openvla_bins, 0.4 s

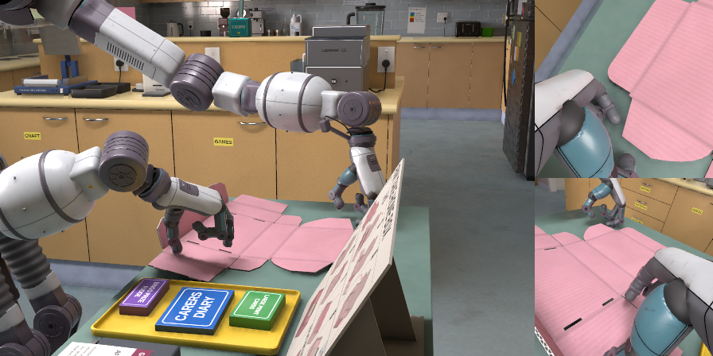R -129 127 1245, 3 82 58, 99 -11 10, 52, tips 22 8 154, 22 108 155, 8 54 93. L 188 91 1465, -34 80 49, -60 -59 54, 29, tips 24 -24 133, 25 -92 135, 8 -54 93. Base. Camera 1269, -2 -97 -26

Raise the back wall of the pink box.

114 140 104 144 172 149 113 128 128 128 128 128 128 128 128 128 128 128 128 128 128 128 61 128 128 128 128 128 128 128 128 128 128 128 128
